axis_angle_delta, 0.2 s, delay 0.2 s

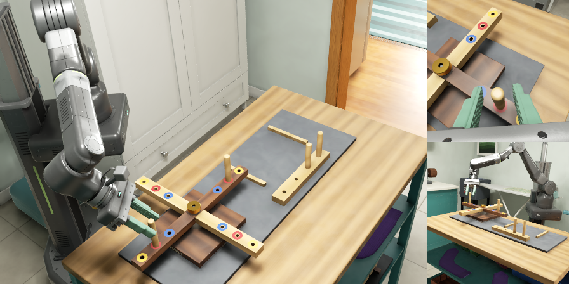R 316 -635 157, 68 -8 -73, -11 -99 0, 38. Camera 485 -1423 1013, -1 78 -63, 100 -4 -8

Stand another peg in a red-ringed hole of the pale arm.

position: 3.6 2.6 4.4; rotation: -1.00 -0.08 -0.03 0.1
